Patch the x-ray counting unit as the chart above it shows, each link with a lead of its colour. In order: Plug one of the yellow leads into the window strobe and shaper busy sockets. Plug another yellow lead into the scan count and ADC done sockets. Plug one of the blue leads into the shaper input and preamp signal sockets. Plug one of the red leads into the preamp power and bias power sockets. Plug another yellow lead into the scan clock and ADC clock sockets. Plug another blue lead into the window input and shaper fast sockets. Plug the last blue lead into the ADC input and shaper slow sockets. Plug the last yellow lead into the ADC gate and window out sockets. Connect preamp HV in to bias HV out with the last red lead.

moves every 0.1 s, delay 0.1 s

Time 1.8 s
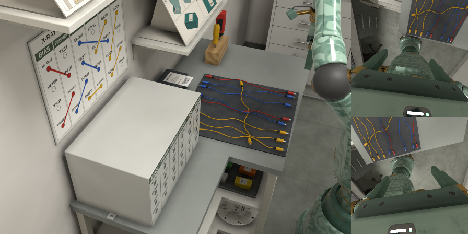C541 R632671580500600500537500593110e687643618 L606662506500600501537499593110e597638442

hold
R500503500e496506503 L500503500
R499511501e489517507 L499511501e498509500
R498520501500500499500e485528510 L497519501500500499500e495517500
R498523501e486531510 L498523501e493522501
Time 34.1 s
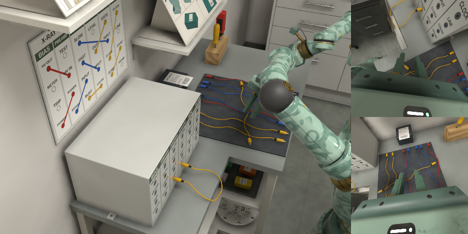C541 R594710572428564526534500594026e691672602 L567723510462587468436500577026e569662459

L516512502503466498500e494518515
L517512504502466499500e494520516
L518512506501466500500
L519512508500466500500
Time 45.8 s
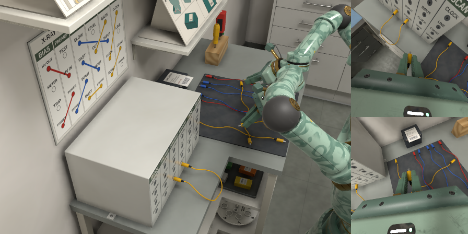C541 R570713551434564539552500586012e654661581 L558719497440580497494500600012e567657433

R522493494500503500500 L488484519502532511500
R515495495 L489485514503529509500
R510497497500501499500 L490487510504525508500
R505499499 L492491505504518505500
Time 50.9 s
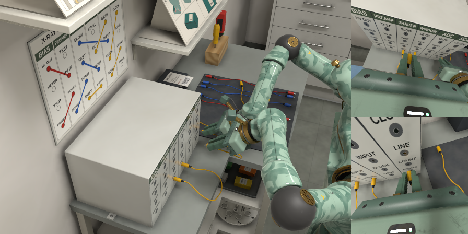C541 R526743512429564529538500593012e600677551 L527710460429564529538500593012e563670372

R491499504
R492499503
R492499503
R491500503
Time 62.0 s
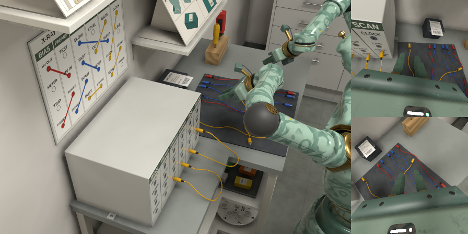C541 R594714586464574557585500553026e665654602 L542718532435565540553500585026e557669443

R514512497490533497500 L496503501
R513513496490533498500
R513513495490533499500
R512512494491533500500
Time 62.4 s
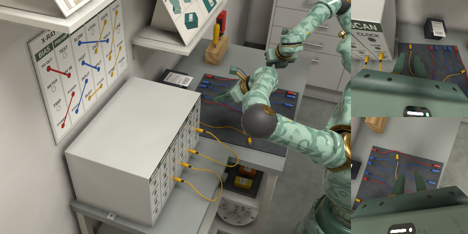C541 R600720585495583556600500508026e656656599 L540720533435564540552500585026e556671443

R511512492494533501500
R510512490496533501500
R509512487498534501500
R507512486500534500500
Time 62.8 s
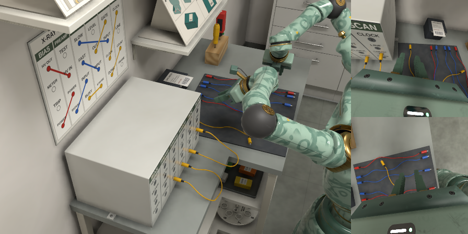C541 R605726581521588542589500455026e649662599 L540720533435564540552500585026e556671443

R506512484500534500500
R505512482500534499500e484522504
R503512480501533497500e483521501
R502512479503533495500e481519496
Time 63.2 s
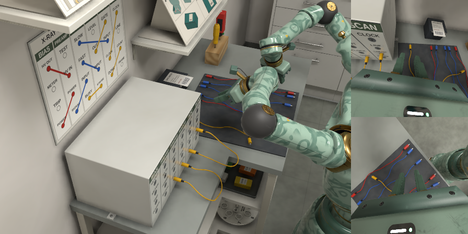C541 R607731574539588527557500418026e642670600 L540720533435564540552500585026e556671443

R501510478504531491500e479519492
R500510478504530487500
R499510478503529484500 L500500500
R498511476501529483500
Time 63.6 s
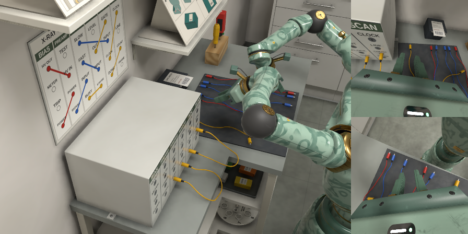C541 R607736565560579509515500401026e633678596 L540720533435564540552500585026e556671443

R498516475499529485500
R499521475498530489500
R500525477498529493500
R501526480499526496500
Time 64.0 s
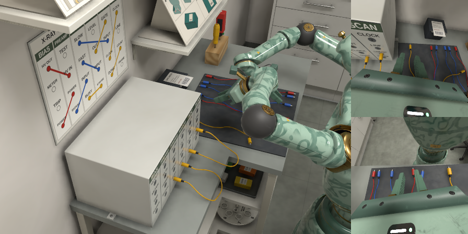C541 R606743555573566480473500404026e630695599 L539720533435564540552500585026e556671443

R501521485499519499500
R501514491499512501500
R501507496500507501500
hold
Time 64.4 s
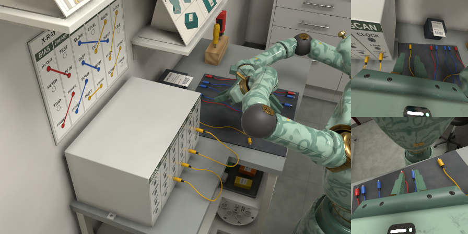C541 R606751549567564462450500413026e633705604 L540720533435564540552500585026e556671443

hold
hold
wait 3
L501499501
hold
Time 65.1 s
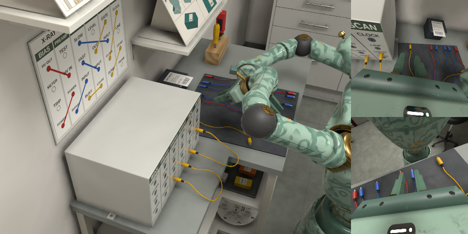C541 R606751549566564461449500414026e633705605 L540720533435564540552500585026e556671443

R501500501
hold
hold
R502503497
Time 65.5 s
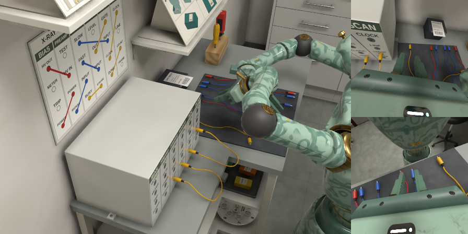C541 R606751550566564461449500414026e633705605 L540720533435564540552500585026e556671443

R504507495
R507514493
R508519492
R507520493
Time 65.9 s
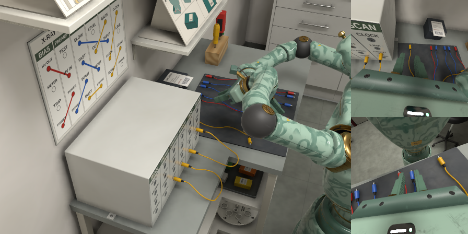C541 R609757547566564461449500414026e633709605 L540720533435564540552500585026e556671443

R505518495
R503513498
R501508499
R500504500
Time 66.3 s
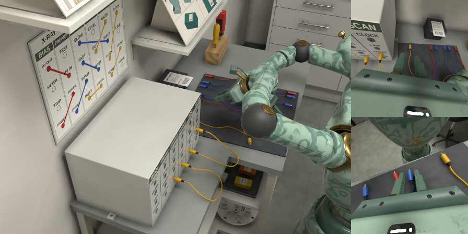C541 R610763546566564461449500414026e633713605 L540720533435564540552500585026e556671443

hold
hold
R501500500500500501474
hold
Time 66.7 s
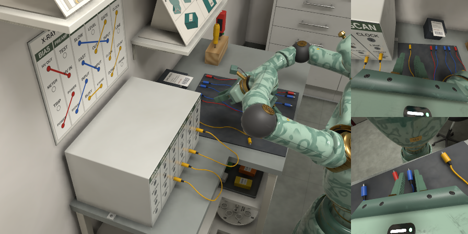C541 R610763546566564461449500414012e634713605 L540720533435564540552500585026e556671443

R501500500500500500500
hold
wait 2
R500497500
R501493500501499501500
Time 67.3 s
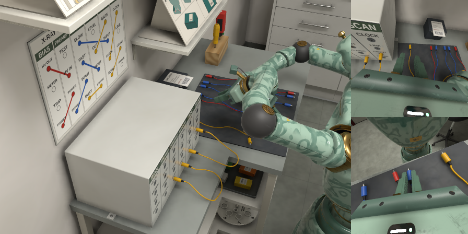C541 R610763546566564461449500414012e634713605 L540720533435564540552500585026e556671443

R501488501502496504500
R501486504504493508500 L501499500
R501488507507489514500 L500501506
R501490510508485519500 L499505514
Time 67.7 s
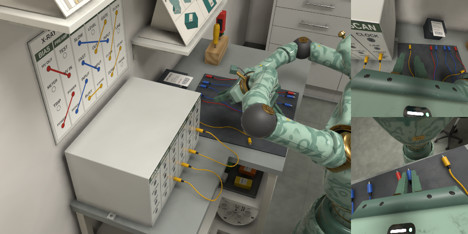C541 R610758548561573471457500410012e634706606 L540720534435564540552500585026e556671444

R501493512509481523500 L498510527
R501495514508480525500 L497513538
R500496514506479527500 L496516548
R500495514504480527500 L496518552500500501500
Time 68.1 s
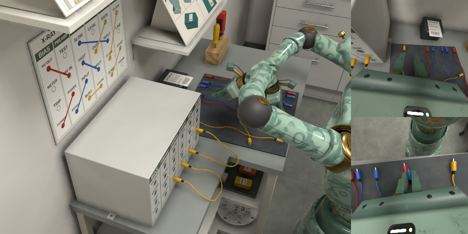C541 R610756552540591492481500402012e637698608 L538725546435565540552500585026e555672455

R499495513502480527500 L496519554
R499495513500480526500 L496519555
R499496512498481524500 L496519555
R500496511497484521500 L496520554
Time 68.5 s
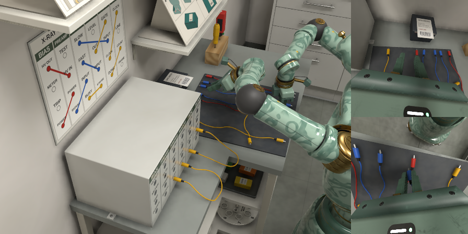C541 R609754558499600500514500401012e651693618 L535734571435565539551500586026e558680482

R500497507497489516500 L496522549
R500498504498493510500 L496525543
R500499502499496505500 L497528535
L498528527
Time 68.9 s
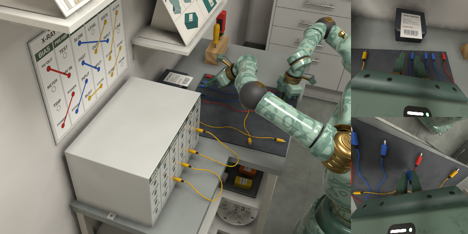C541 R609753561483598496526500403012e659695622 L533745590435565539551500586026e565692499

L499520518
L499513511
L500505504
hold
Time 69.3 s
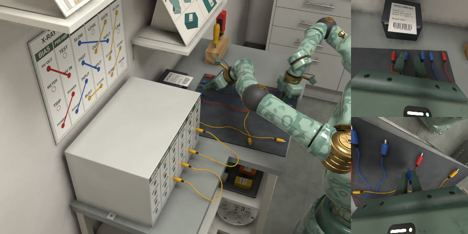C541 R609753561483598495526500403012e660695623 L533751595435565539552500586026e568698504

hold
hold
L500500500
hold
hold
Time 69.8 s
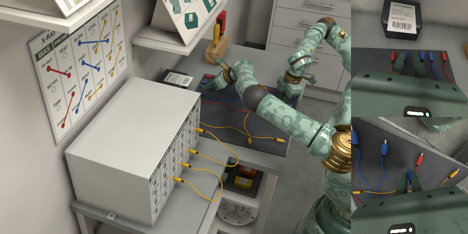C541 R609753561483598495526500403012e659695623 L533752595435565539552500586026e568698504

hold
L498502500
L494506500
L490513500
L487517501
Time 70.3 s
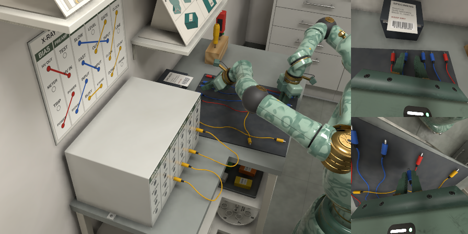C541 R609753561483598495526500403012e659695623 L530754596435565539552500586026e568701504

L490519501
L493517501
L497512500
L500507499
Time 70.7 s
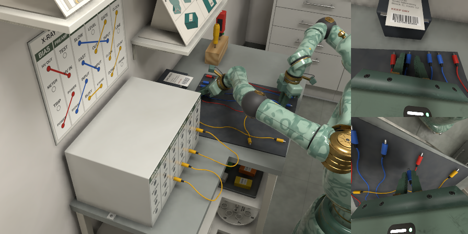C541 R609753561483598495526500403012e659695623 L526762596435565539552500586026e568706505

hold
L501501500
L500501500500499500500
L500501500500499500474
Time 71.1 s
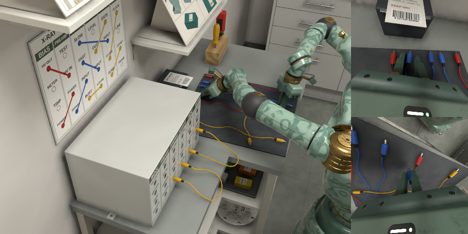C541 R609753561483598495526500403012e659695623 L527762596434564539551500586026e568707506

hold
hold
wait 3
L501495498
L502488496
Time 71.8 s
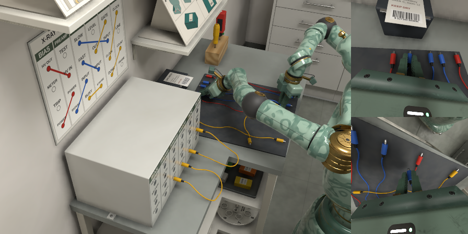C541 R609753561483598495526500403012e659695623 L527762596434564539551500586012e568706505

R500497500501496498500 L502474493
R499494502501492497500 L502464489
R497489506502485494500 L501454483
R496486511504479491500 L501450480e489467478
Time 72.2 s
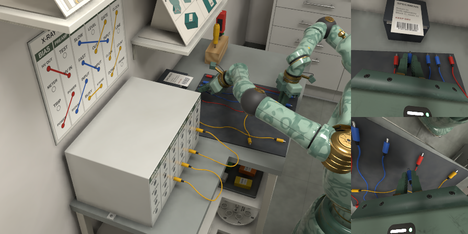C541 R609752562486599495534500406012e659692622 L527751593434564539551500586012e565696500

R496482515506474489500 L501449477
R497480517508471489500 L502454475
R496479519509469489500 L504461469
R496479519511468490500 L507470464
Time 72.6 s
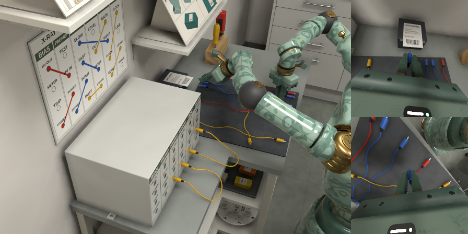C541 R607744568503600502567500426012e656682617 L528731583434564540551500586012e561683489

R495479517512468491500 L509479459
R494479515513469493500 L511484457500501499500
R492479513514469494500 L514487457
R490479510514469496500 L516487459
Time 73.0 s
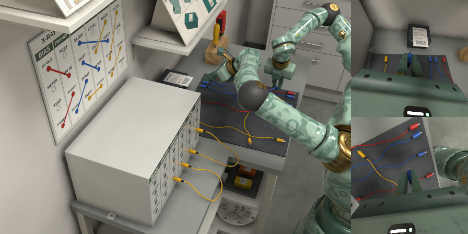C541 R604736576509597522593500462012e653670609 L532723566435564541553499585012e557674472

R487479507515469498500 L518487463499500500500
R485479504515469499500 L520487465499501500500
R483479500515468500500 L522488467
R482479497514468502500 L522488468
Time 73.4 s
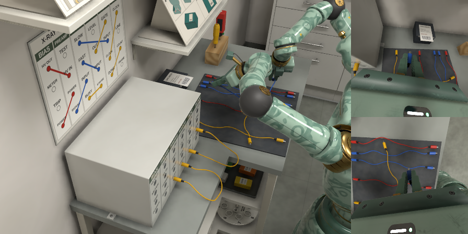C541 R599727579497590544600500507012e653660600 L540718551435564542554500584012e558668459

R481479495514469504500 L523487469499500499500
R480479494513469506500 L522487470499501499500
R479479493513469507500 L519488471
R479479493511469508500 L516490474
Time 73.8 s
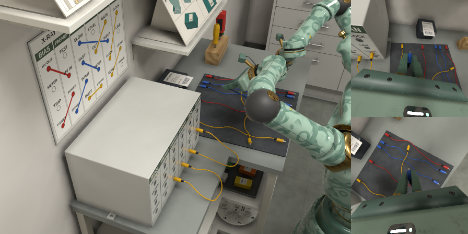C541 R590719576469579553587500550012e656654596 L549713539436564542555500584012e560664448

R481480494510471509500 L512493480500500500500
R485483496508475509500 L507495487
R490488498505482507500 L503498494
R495492499503489504500 L501499498
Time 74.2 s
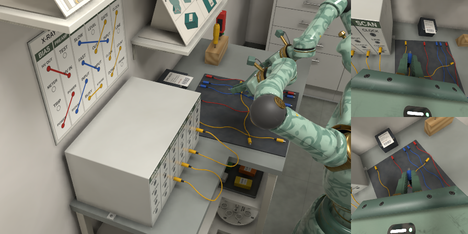C541 R583711574441567546561500579012e662654601 L553710531436564542555500584012e561663443

R498496500501495502500
hold
hold
R501500499500500500500
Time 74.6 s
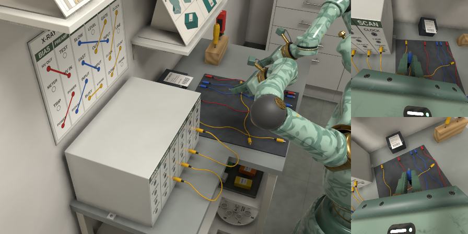C541 R582710574436564542555500583012e664654602 L553710531436564542555500584012e561663443

hold
B500505504
R500499500 B500515511
B499526520
R498499496501500500500 B498536528
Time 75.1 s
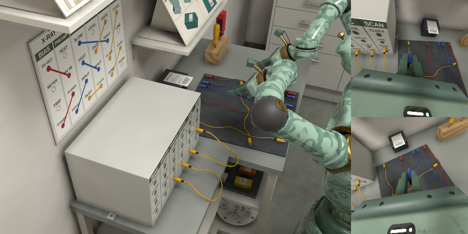C541 R578710569435564540553501585012e661654600 L551710526435564540553500585012e561663439

B497544535
R501499499 B497552540
B497557544
B496559545
